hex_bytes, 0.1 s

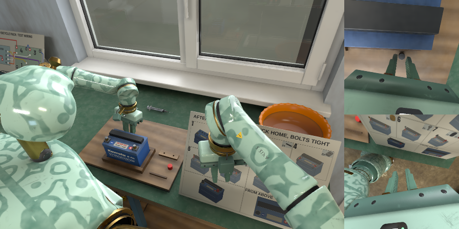R 86 544 368, 1 100 0, 100 -1 4, 21. L -234 720 715, -11 98 -17, -84 0 54, 23. Base. Camera 772, -5 66 75, 100 8 0

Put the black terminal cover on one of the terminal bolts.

800800800800800800CF08037F8831800800800C9B800800800
